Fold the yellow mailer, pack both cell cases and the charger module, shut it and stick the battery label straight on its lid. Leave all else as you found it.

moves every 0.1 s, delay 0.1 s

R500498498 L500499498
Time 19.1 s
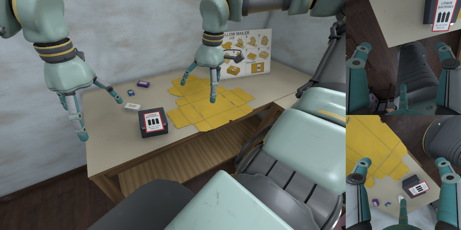C544 R529573362500600500425500434142t500418647i571541647m429541647e587504323 L444567319500600500575500566142t500582647i571459647m429459647e406513259 E459544

B500498500
B499493498
B498487496
B498480494
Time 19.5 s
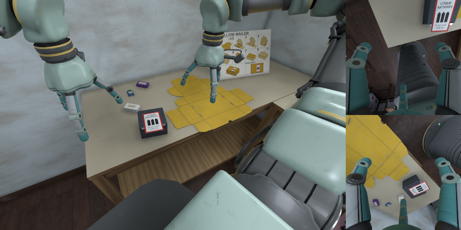C544 R530573362501600500425500434142t500418647i571541647m429541647e587504323 L444567319500600500575500566142t500582647i571459647m429459647e407513259 E459544

R503500500 B497473493
B496467491
B496461490
B495456488
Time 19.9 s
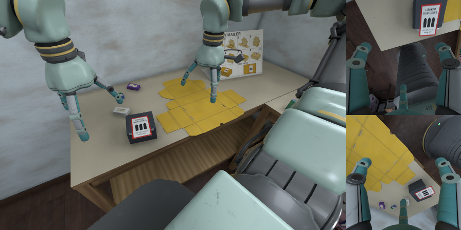C544 R530573362500600500425500434142t500418647i571541647m429541647e588504323 L445567319500600500575500566142t500582647i571459647m429459647e407513260 E459544

B494451487
B494447486
B494444485
B493441484
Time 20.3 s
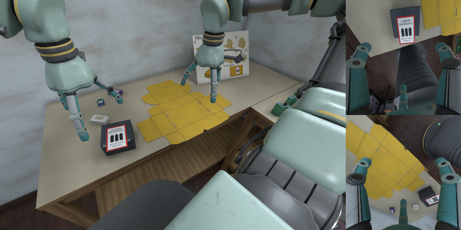C544 R530573362500600500425500434142t500418647i571541647m429541647e585504322 L444567319500600500575500566142t500582647i571459647m429459647e404513258 E459544

B492438483
B492437483
B492436482
B493436482
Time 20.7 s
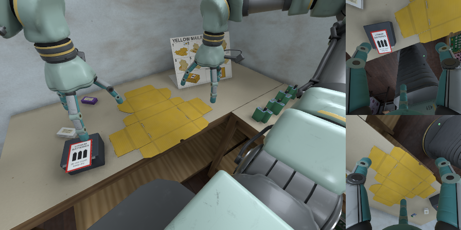C544 R529574362500600500425500434142t500418647i571541647m429541647e584504321 L444567319500600500575500566142t500582647i571459647m429459647e403513257 E459544

B493436483
B493438484
B493440484
B493443484
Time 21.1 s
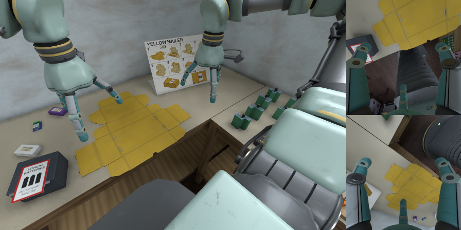C544 R529574362500600500425500434142t500418647i571541647m429541647e584504321 L444567319500600500575500566142t500582647i571459647m429459647e403513256 E459544

B493446485
B494450487
B495455488
B495461489
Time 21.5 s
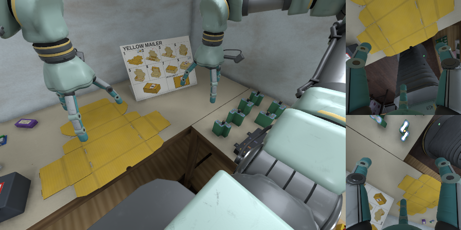C544 R529573362500600500425500434142t500418647i571541647m429541647e584504321 L444567319500600500575500566142t500582647i571459647m429459647e403513257 E459544

B496466491
B497472492
B498478494
B498485496
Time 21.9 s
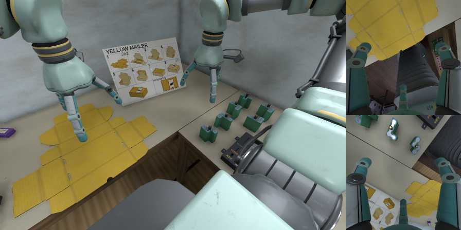C544 R529573361500600500425500434142t500418647i571541647m429541647e585503322 L444567319500600500575500566142t500582647i571459647m429459647e404513258 E459544

B499492498
hold
hold
hold
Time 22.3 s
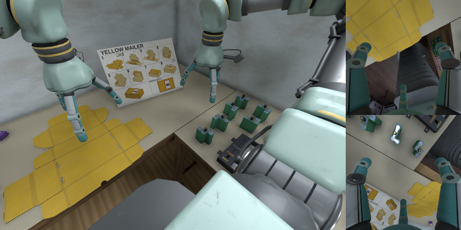C544 R529573361500600500425500434142t500418647i571541647m429541647e586503322 L443567318500600500575500566142t500582647i571459647m429459647e405513259 E459544

hold
hold
hold
hold
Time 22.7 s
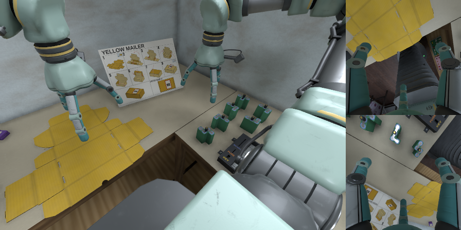C544 R529574362500600500425500434142t500418647i571541647m429541647e587504323 L444567319500600500575500566142t500582647i571459647m429459647e406513259 E459544

hold
E501500
L500499498 E516502
E545505
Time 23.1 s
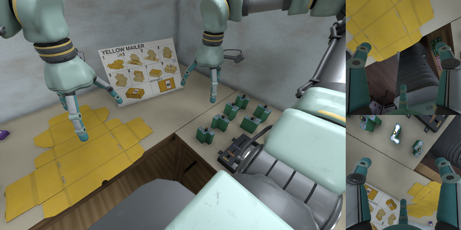C544 R529573362500600500425500434142t500418647i571541647m429541647e587504323 L444567319500600500575500566142t500582647i571459647m429459647e406513259 E459544

R501499499 E579508
E607511
E620512
E614512
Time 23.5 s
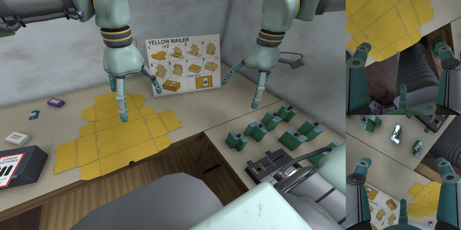C546 R572573345500600500407500462142t500418647i571541647m429541647e614503289 L477566332500600500593500538142t500582647i571459647m429459647e422512288 E478546

E591509
E556506
hold
hold
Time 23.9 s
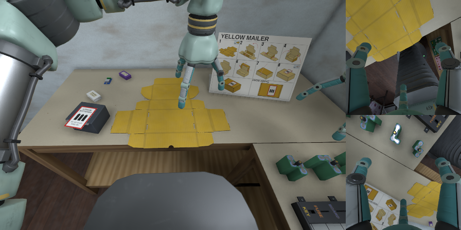C548 R609572311500600500400500498142t500418647i571541647m429541647e628502244 L517565333500600500600500502142t500582647i571459647m429459647e449511313 E499548

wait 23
R499499498
R500499497500501501500
R501500494
R502500492500502502500
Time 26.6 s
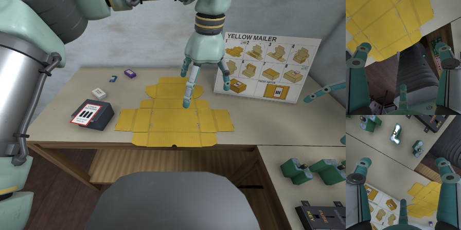C548 R611572309500600500400500500142t500418647i571541647m429541647e629502241 L519565333500600500600500500142t500582647i571459647m429459647e451511314 E500548

R503502490501502503500
R503503488501503504500
R503505486501503505500
R503506484500503506500
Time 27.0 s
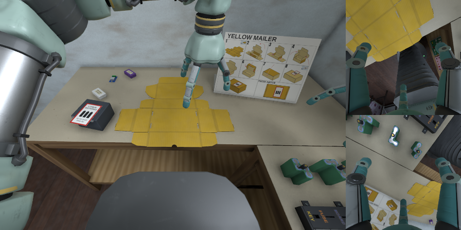C548 R612573306496600500400496503142t500418647i571541647m429541647e631505238 L519565333500600500600500500142t500582647i571459647m429459647e451511314 E500548

R502508483500503507500e513523485
R499510483500503508500e515528485
R496513483500502509500e515531485
R493515484500501509500e515534487
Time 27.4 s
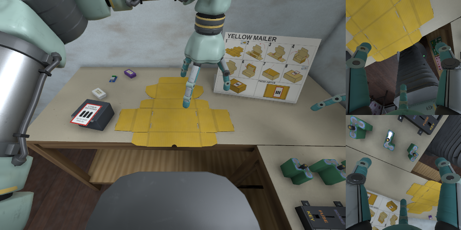C548 R613575302490599501401490506142t500418647i571541647m429541647e635512232 L519565333500600500600500500142t500582647i571459647m429459647e451511314 E500548

R490516486500500510500e514537490
R485516488500498511500e514540493
R481517490500497511500e513542497
R476517492500495511500e512543502
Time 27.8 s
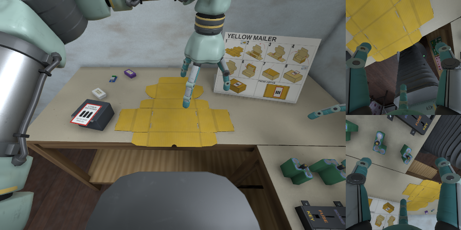C548 R610581297477597501403477507142t500418647i571541647m429541647e639524227 L519565333500600500600500500142t500582647i571459647m429459647e451511314 E500548

R472516494500493511500e510544509
R468514497500492511500e509545513
R465512499500490510500e507544520
R462510502500488509500e505541526
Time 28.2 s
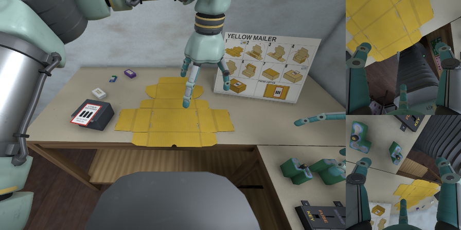C548 R601587295464593500407464501142t500418647i571541647m429541647e643538228 L519565333500600500600500500142t500582647i571459647m429459647e451511314 E500548

R460507503501486507500
R460504504501486505500
R461501504501486503500e497526538 Le503500500
R463498505501486501500e496519542
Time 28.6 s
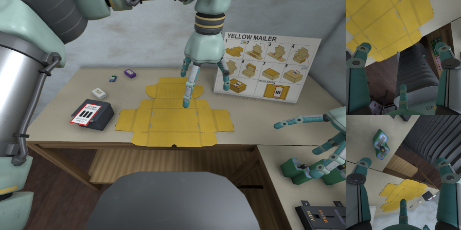C548 R588590296457590494411456487142t500418647i571541647m429541647e644550237 L519565333500600500600500500142t500582647i571459647m429459647e451511314 E500548

R465495505502486498500e494511543
R467493506502486496500e492504546
R471492506503488494500e490498543
R475490506503490492500e489494541
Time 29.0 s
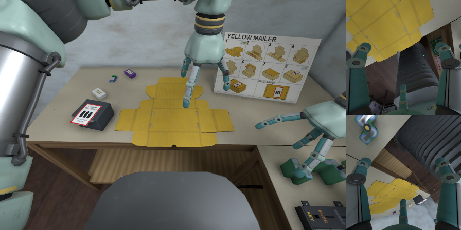C548 R577590298458590489414457473142t500418647i571541647m429541647e642555250 L519565333500600500600500500142t500582647i571459647m429459647e451511314 E500548

R479489506504491491500e488489538 Le502500500
R482488506504492490500e487484534
R485488506505493489500e487482532
R487487505505495488500e487479529
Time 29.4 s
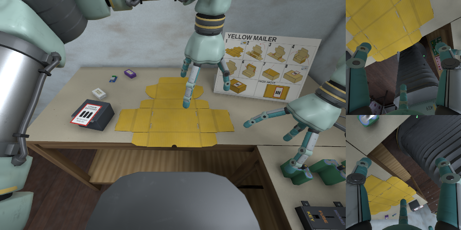C548 R571588300467594488414465463142t500418647i571541647m429541647e639552263 L519565333500600500600500500142t500582647i571459647m429459647e451511313 E500548

R489487505505496488500e487478526
R491487504505496488500e487477523
R493488504505497489500e488478519
R495488503505497490500e489476514
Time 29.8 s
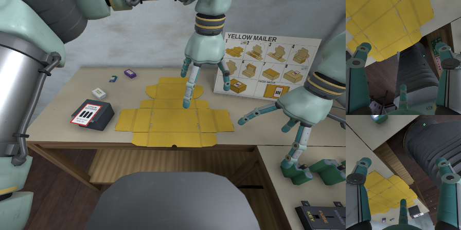C548 R567583302483598492413481455142t500418647i571541647m429541647e634545272 L519565333500600500600500500142t500582647i571459647m429459647e451511313 E500548

R496489502505498491500
R497490501504498492500
R497491501503499493500
R498492501503500494500e493485506
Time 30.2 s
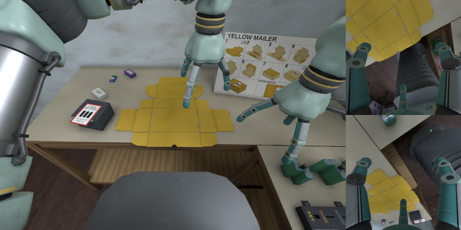C548 R566580304494600497413493452142t500418647i571541647m429541647e631537276 L519565333500600500600500500142t500582647i571459647m429459647e451511313 E500548

R498493501502500496500
R499495500502500497500
hold
hold
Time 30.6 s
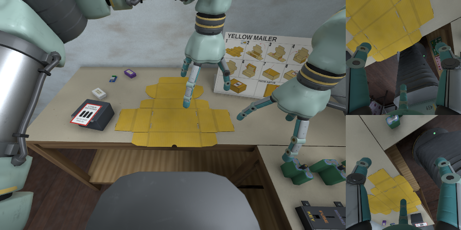C548 R566578304499600499413499451142t500418647i571541647m429541647e629533278 L519565333500600500600500500142t500582647i571459647m429459647e451511313 E500548

hold
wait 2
R498497498
hold
hold
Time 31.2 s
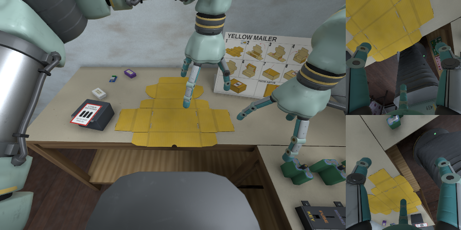C548 R566578304500600500413500451142t500418647i571541647m429541647e629533278 L519565333500600500600500500142t500582647i571459647m429459647e451511313 E500548

hold
R473508504504498500500t500502500i499499500m501499500 L493508508500482500500t500498500i498501500m502501500
R448517509507495501500t500510500i492495500m508495500 L486517517500464500500t500490500i491505500m509505500
R428524513510493501500t500512500i490494500m510494500 L480525525500449500500t500488500i490506500m510506500
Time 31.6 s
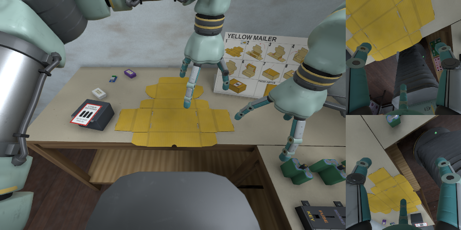C548 R562579305500600502413501450142t500419647i570540647m430540647e628533280 L518566334500600500600500509142t500581647i570460647m430460647e451511314 E500548

R421526515511492502500t500511500i490495500m510495500 L478527528500445500500t500489500i490506500m510506500
R420527514512493502500t500508499i491495499m509495499 L479527526500444500500t500492500i491505500m509505500
R421527513512493502500t500506500i491495500m509495500 L480526525501444500500t500494500i490506500m510506500e490527511
R422526513512493502500t500505500i491494500m509495500 L481526525501443500500t500495500i490506500m510506500
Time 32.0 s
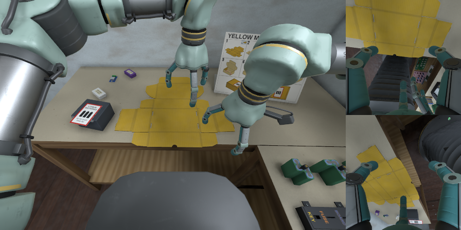C548 R537588311498599514418507444117t500433647i557533647m443533647e610535300 L512575343500600499575500566117t500567647i557467647m443467647e447518317 E500548

R422526513512492502500t500505500i490494500m510494500 L480526526501443500500t500495500i490506500m510506500
R422527514512492502500t500507500i490494500m510494500 L479527526500443500500t500493500i490506500m510506500
R423528514512492502500t500508500i490495500m510494500 L479527526500443500500t500492500i491505500m509505500
R431533512511493502500t500508500i490494499m510494499 L480527526500443500500t500492500i496502500m504502500
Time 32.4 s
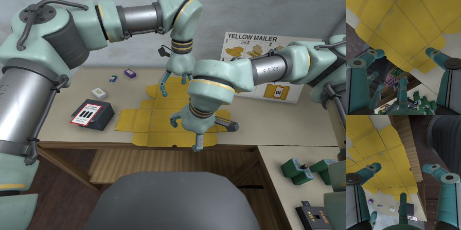C548 R512597316495596527423514438095t500440647i546526647m454527647e585538316 L505585352500600500520500598094t500560647i545474647m454474647e443527320 E500548

R442540510509495502500t500508500i490494495m510494495 L480527526500443501500t500492500i497502500m503502500
R462548507506497501500t500508500i490494491m510494491 L481527526500444501500t500491500i498501500m502501500
R480551504t500508500i488493487m512493487e479536505 L481529526500444501500t500500499i494503499m506503499
R493539501t500511495i491495490m509495490e493527502 L482536525501446500500t500490498i482510496m518510496e501519504
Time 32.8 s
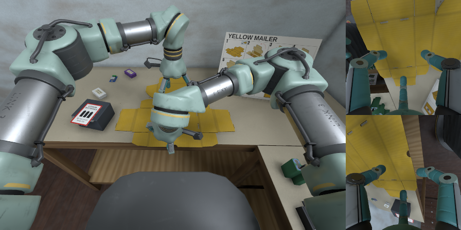C548 R494609320492593535426518436072t500449647i535520643m465520643e564546322 L500593361500600499463501593083t500551647i542476647m458476647e442535322 E500548

R499521499501499501500t500512492i496498494m504498494 L483544523501450500500t500497500i496502500m504502500e501540506
Rt500512489i498499498m502499498 L487551516501463500500i504498501m496498501
Rt500512492i497499499m503498499 L492553508500478500500
Rt500512497i489494495m511494495 L496539503t500501500
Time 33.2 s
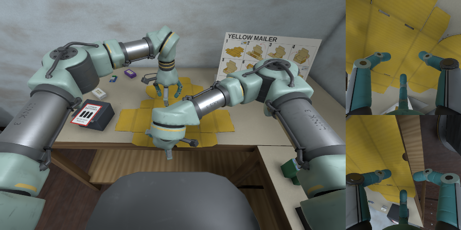C548 R492619320491593537426519435050t500463639i527515633m473515633e562553322 L494607369500600499419500558067t500546646i534480646m466480646e440546323 E500548

Rt500499500i499500500m501500500 L499521500
Rt500499497i502501501m498501501
Rt500498496
hold
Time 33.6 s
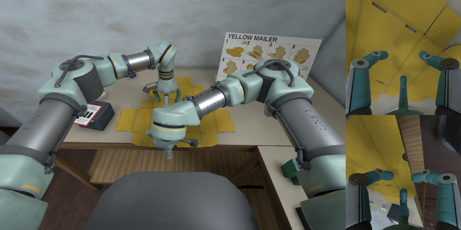C548 R493619320491593537426519435042t500468635i524514632m476514632e562553322 L493618370500600499414500551077t500547646i540477647m460477647e440554323 E500548

Rt500501499
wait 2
R501499500 L500497498
hold
L500497498
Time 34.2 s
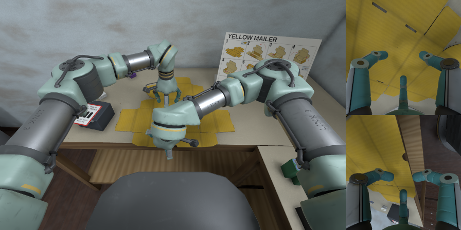C548 R493619321491593537426519435043t500470632i525515633m475515633e562553322 L493617370500600500414500552077t500547646i540477647m460477647e440554323 E500548

hold
hold
R500506499502500500500 L500514499501500500500
R500513499503500500500 L500528500
R500519499504500501500 L500535499
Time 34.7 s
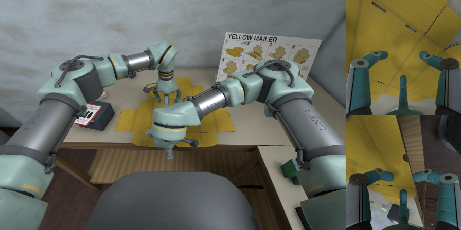C548 R493620321491593537426519435043t500470632i525515633m475515633e562554322 L493618370500600500414500552077t500547646i540477647m460477647e440554323 E500548

R500520500505500501500 L500531499
R500520500505500501500 L500519499
R500520501505500501500
R500516507504500501500 Lm499499500
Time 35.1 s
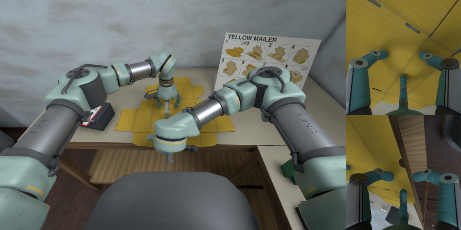C548 R493627321491590542426522436044t500470632i525515633m475515633e561558323 L494626371501600500414501552077t500547646i541477646m460477646e441560324 E500548

R500510513503500501500 Li500499501
R501504516502500501500 Lm498498501
R501500515 Li499498502
R501495512499501500500 Lt500500501
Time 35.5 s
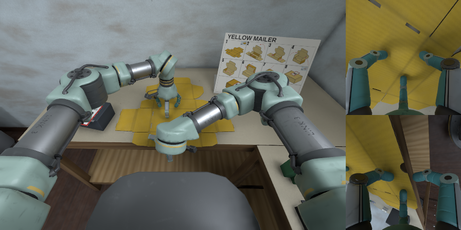C548 R493631326489588545426524437043t500470632i525515633m475514632e562562323 L494626371501600500414500551077t500547646i541477645m460477646e442560324 E500548

R500491508496500499500
R499488507494500498500m499501500
R500487507493500498500 Lm497498501
R501490508493500498500i499499499 Li499498502
